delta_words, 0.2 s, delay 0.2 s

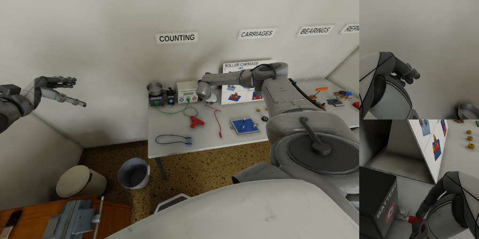R 212 640 696, -17 90 41, 98 14 11, 0, tips 18 40 122, 19 62 123, 7 48 67, -11 47 60. L -392 290 371, 51 63 59, 60 24 -77, 104, tips 9 10 133, 25 -112 135, 7 -113 135, -11 -113 131. Base. Camera 678, 0 78 63, 100 0 0

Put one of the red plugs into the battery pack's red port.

R left 1 away 3 tipaway 0t500505498i501495498m500500500r500500500 L right 0 tipaway 0
